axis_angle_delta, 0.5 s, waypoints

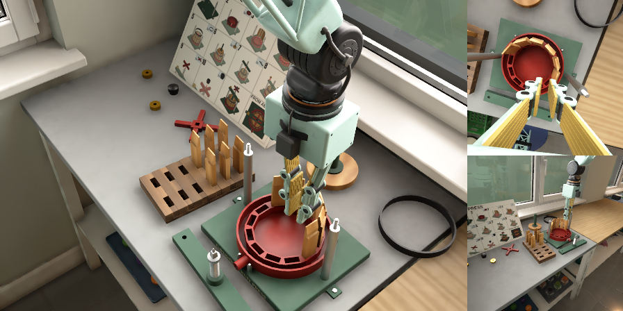R 784 -11 177, 0 0 -100, 12 -99 0, 15. Base. Camera 319 -409 906, 44 55 -71, 78 -63 -1

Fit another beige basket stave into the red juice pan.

position: -4.2 13.4 0.0; rotation: 0.00 0.00 1.00 40.5; gripper: 1.4
base: 0.0 0.0 0.0
